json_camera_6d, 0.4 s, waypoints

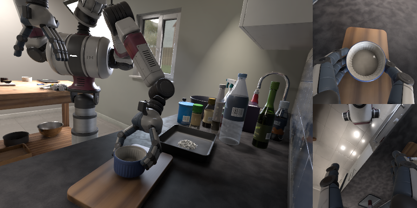R -394 -170 560, -10 97 22, 100 9 2, 126, tips 0 -75 145, 23 74 147, 0 74 147, -23 74 147. L -66 145 455, -35 81 -47, -91 -18 38, 81, tips 0 51 145, 23 -46 146, 0 -47 146, -23 -42 147. Camera 304, 10 -97 -22
{"right": {"position": [-0.394, -0.170, 0.560], "rotation": [-0.001, -0.221, 0.975, 0.995, 0.093, 0.022], "gripper": 0.126, "thumb": [0.000, -0.075, 0.145], "index": [0.023, 0.074, 0.147], "middle": [0.000, 0.074, 0.147], "ring": [-0.023, 0.074, 0.147]}, "left": {"position": [-0.066, 0.145, 0.455], "rotation": [-0.225, -0.565, -0.794, -0.907, -0.175, 0.382], "gripper": 0.081, "thumb": [0.000, 0.051, 0.145], "index": [0.023, -0.046, 0.146], "middle": [0.000, -0.047, 0.146], "ring": [-0.023, -0.042, 0.147]}}

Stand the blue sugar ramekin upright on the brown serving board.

{"right": {"position": [-0.394, -0.170, 0.560], "rotation": [-0.001, -0.220, 0.975, 0.995, 0.094, 0.022], "gripper": 0.126, "thumb": [0.000, -0.075, 0.145], "index": [0.023, 0.074, 0.147], "middle": [0.000, 0.074, 0.147], "ring": [-0.023, 0.074, 0.147]}, "left": {"position": [-0.067, 0.151, 0.456], "rotation": [-0.224, -0.567, -0.793, -0.907, -0.177, 0.383], "gripper": 0.066, "thumb": [0.000, 0.025, 0.142], "index": [0.023, -0.030, 0.145], "middle": [0.000, -0.031, 0.145], "ring": [-0.023, -0.028, 0.145]}}
